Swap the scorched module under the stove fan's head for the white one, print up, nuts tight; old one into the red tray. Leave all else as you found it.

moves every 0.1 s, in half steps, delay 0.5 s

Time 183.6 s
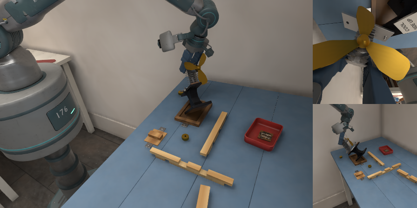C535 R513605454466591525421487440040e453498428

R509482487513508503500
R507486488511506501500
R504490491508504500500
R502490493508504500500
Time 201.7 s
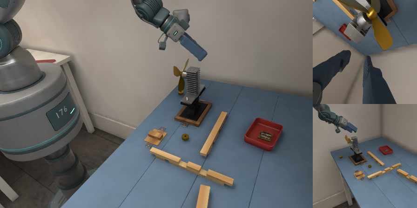C535 R532581433570570486501519598038e427462430

R488524541471416516500
R483530536470418519500
R477536531468420519500
R467546523466420522500
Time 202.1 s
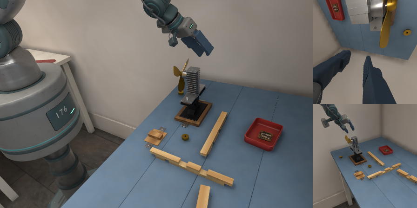C535 R533584445558581512441531574039e429464427

R457558516468422525500
R445572503469428531500
R433584491470434533500
R427588484472440535500
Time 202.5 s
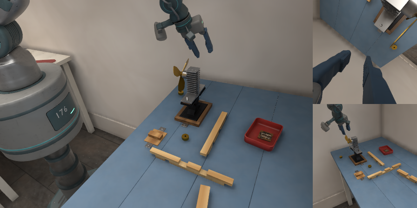C535 R531589454535591522407531518039e435470428

R431582483474448534500
R446562486480462526500
R462542490486474516500
R479518493494486508500
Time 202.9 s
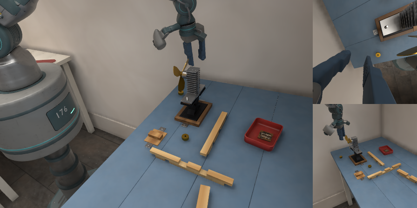C535 R522602457506599511410510458039e443481434

hold
hold
R498498499
hold
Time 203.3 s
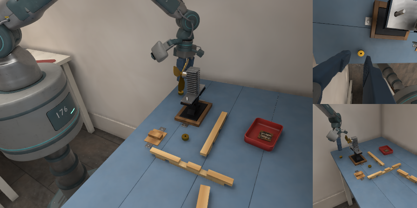C535 R509619454483598490434481428038e449495441

hold
hold
R498512499500500500496
R498528501
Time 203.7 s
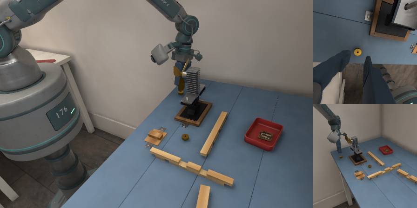C535 R507622453480597486439476424039e450498442

R496542501
R496542501
R496536499
R498526501
R498520501
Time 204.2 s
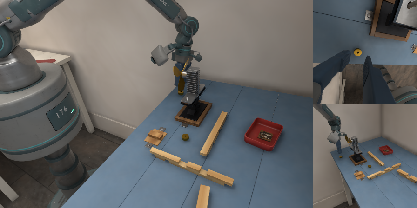C535 R507624453480597486439476424038e450499442

R500516500
R500508500
hold
R498500499500502500476
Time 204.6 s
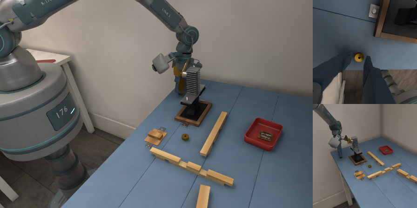C535 R507633454479597486439476424035e453505443

hold
hold
hold
hold
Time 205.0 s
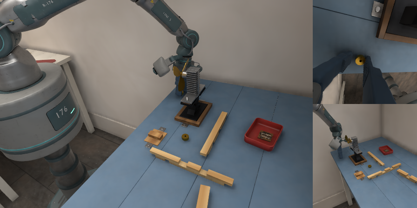C535 R507636454480597486439476424034e454508443

hold
R498478499
R499456498500498500500
R516434500501494498500
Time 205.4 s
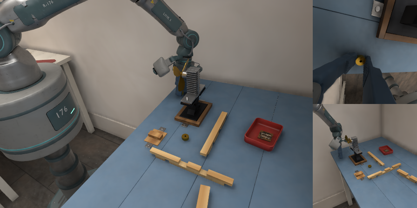C535 R507636454479597486439476425023e454508443

R537424500502488493500
R565424501503482489500
R583428500503478487500
R584430490501474487500
R576428473499470488500
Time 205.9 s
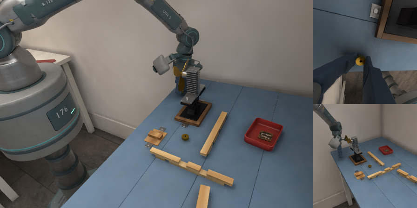C535 R508632454480597486439476425023e453505443

R547432446498470494500
R515440419495472503500
R489454408494478510500
R474468412493484512500
